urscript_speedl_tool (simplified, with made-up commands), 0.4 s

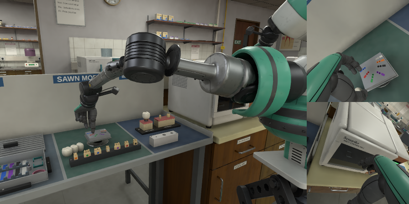R 456 78 932, 0 100 0, -14 0 99, 96, tips 15 -12 123, 21 106 124, 4 106 125, -13 107 122, -28 104 102. L -264 320 798, 2 100 1, 55 0 -83, 45, tips 15 -17 124, 24 -76 126, 6 -77 125, -10 -40 66, -21 -39 60. Base. Camera 411, 0 24 97, 100 -2 0

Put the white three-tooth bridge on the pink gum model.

right: speedl(in_tool([0.000, 0.000, 0.000, 0.00, 0.00, 0.00]), a=5)
right: rq_move(0)
right: set_thumb([0.000, 0.000, 0.000])
right: set_index([0.000, 0.000, 0.000])
right: set_middle([0.000, 0.000, 0.000])
right: set_ring([0.000, 0.000, 0.000])
right: set_little([0.000, 0.000, 0.000])
left: speedl(in_tool([-0.140, 0.014, 0.031, 0.00, 0.00, -0.50]), a=5)
left: rq_move(136)
left: set_thumb([0.000, 0.000, 0.000])
left: set_index([0.000, 0.000, 0.000])
left: set_middle([0.000, 0.000, 0.000])
left: set_ring([0.000, 0.000, 0.000])
left: set_little([0.000, 0.000, 0.000])
set_base([0.000, 0.000, 0.000])
